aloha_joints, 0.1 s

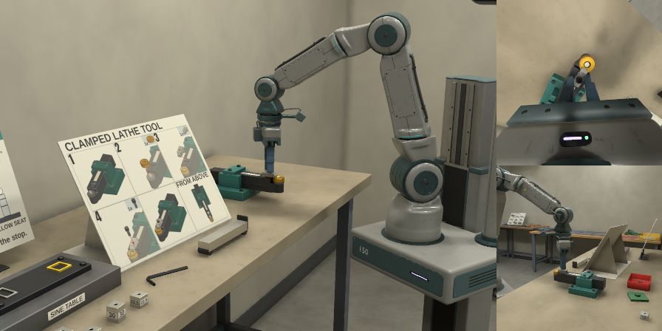R joints 23 9 -31 114 5 58 150, 313 -315 947, 0 0 -100, 43 90 -1, 21. Torso joints 403. Base. Camera 1290 1109 1388, -52 -82 -25, -84 54 0
[0.404, 0.153, -0.534, 1.998, 0.084, 1.014, 2.610, 0.19, 0.403, 0.000, 0.000, 0.000]

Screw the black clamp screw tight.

[0.404, 0.153, -0.534, 1.997, 0.085, 1.014, 2.609, 0.19, 0.403, 0.000, 0.000, 0.000]
